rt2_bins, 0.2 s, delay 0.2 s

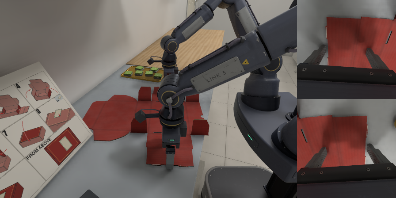R 486 -209 14, 0 3 -100, -5 -100 -3, 101. L 505 195 14, 0 -3 -100, -5 -100 3, 100. Base. Camera 550 616 468, 4 -85 -53, -100 -3 -2

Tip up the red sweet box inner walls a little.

0 128 130 133 127 128 127 23 128 126 134 128 128 128 25 128 128 128
